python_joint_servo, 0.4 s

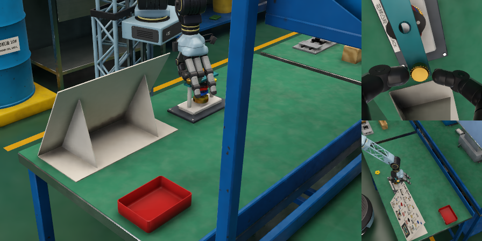R joints 56 29 11 105 -7 45 -7, 499 -480 976, 3 -2 -100, 82 -57 3, 30, tips 0 -29 158, 30 108 170, 0 24 160, -30 108 170. Torso joints 484. Base. Camera 1173 -1846 1640, -41 78 -47, 88 47 2
arm.servo_j([0.985, 0.510, 0.194, 1.832, -0.122, 0.779, -0.127])
arm.gripper.move(0.030)
arm.move_thumb(0.000, -0.029, 0.158)
arm.move_index(0.030, 0.108, 0.170)
arm.move_middle(0.000, 0.024, 0.160)
arm.move_ring(-0.030, 0.108, 0.170)
torso.move(0.484)
base.move(0.000, 0.000, 0.000)

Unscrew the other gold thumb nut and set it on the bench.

arm.servo_j([0.813, 0.503, -0.016, 1.833, -0.001, 0.783, 0.545])
arm.move_thumb(0.000, -0.028, 0.158)
arm.move_index(0.030, 0.124, 0.158)
arm.move_middle(0.000, 0.025, 0.160)
arm.move_ring(-0.030, 0.124, 0.157)
